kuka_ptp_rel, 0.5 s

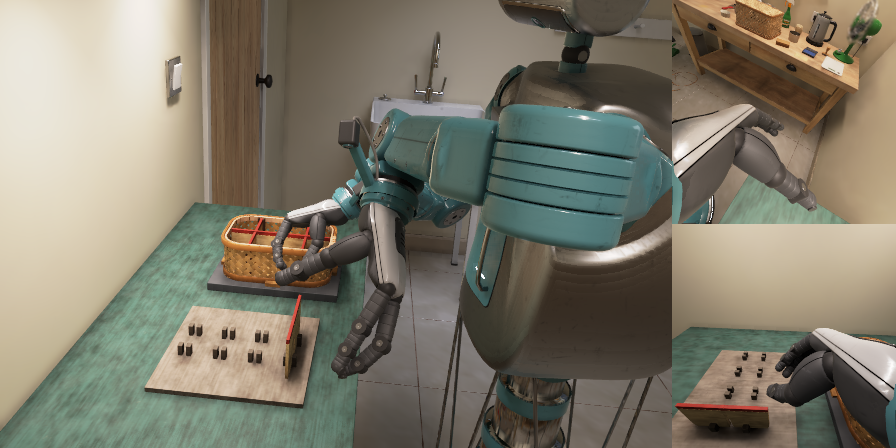R joints 23 25 -43 126 6 -74 85, 453 -46 138, 20 59 -78, 95 -30 2, 23, tips 16 28 125, 21 65 126, 5 65 126. L joints 127 63 -121 144 -107 115 51, 370 380 298, 72 31 -62, 62 -69 38, 96, tips 15 12 123, 21 -106 124, 4 -106 125. Torso joints 354. Base. Camera 325 898 623, 5 -92 -39, -99 -8 7

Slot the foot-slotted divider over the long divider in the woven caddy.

R: PTP_REL {A1 4.01, A2 -0.18, A3 -3.14, A4 -3.86, A5 9.90, A6 5.19, A7 -8.39}
R: GRIP(23.0)
